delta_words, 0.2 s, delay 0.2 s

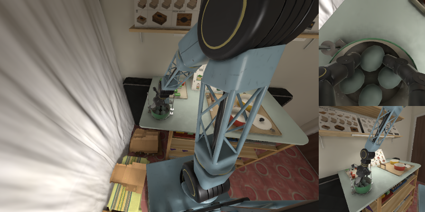R -10 646 579, -18 93 32, 85 -2 53, 37, tips 0 -31 176, 30 120 160, 0 29 178, -30 120 160. Base. Camera 697, 0 74 67, 100 0 0

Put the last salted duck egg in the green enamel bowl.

R right 0 open 3t500499500i500500500m500501500r500500500 B500500500
